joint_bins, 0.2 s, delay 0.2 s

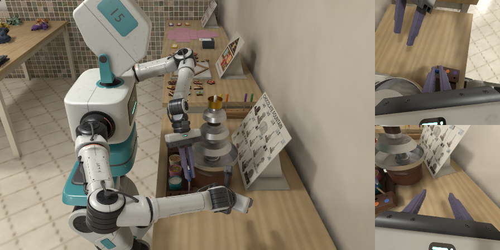R joints 86 74 -98 97 -51 43 -59, 530 -265 136, 38 66 -64, 87 -50 0, 74. L joints 107 4 -104 108 -95 49 40, 361 -159 154, 16 -45 -88, -93 -36 1, 12. Torso joints 330. Base. Camera 336 -1056 910, 1 86 -51, 100 -2 0

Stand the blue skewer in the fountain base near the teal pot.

128 128 128 128 128 128 128 148 127 128 128 127 129 128 127 0 128 128 128 128
